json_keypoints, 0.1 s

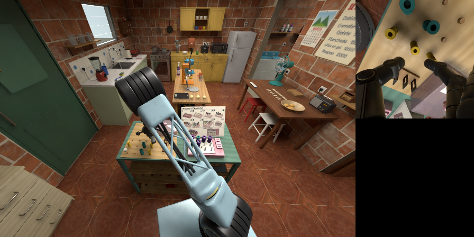R 702 224 981, 8 1 -100, 96 26 8, 39, tips 0 -32 176, 30 123 159, 0 30 178, -30 124 157. Base. Head -15 41. Camera 21 181 1765, 73 -20 -65, -27 -96 0
{"arm": {"points": [692.4, 222.3, 1100.8, 673.7, 216.3, 978.9, 730.3, 231.7, 983.6], "thumb": [0.0, -32.4, 175.8], "index": [30.3, 122.9, 158.7], "middle": [0.0, 29.8, 177.9], "ring": [-30.3, 124.3, 157.2]}, "base": [0.0, 0.0, 0.000], "head": [-0.268, 0.708]}

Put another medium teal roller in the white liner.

{"arm": {"points": [705.8, 267.7, 1094.6, 687.6, 263.0, 972.5, 744.5, 276.9, 977.7], "thumb": [0.0, -32.2, 175.7], "index": [30.3, 125.6, 156.1], "middle": [0.0, 30.5, 177.8], "ring": [-30.3, 124.0, 157.3]}, "base": [-0.1, 0.0, 0.000]}
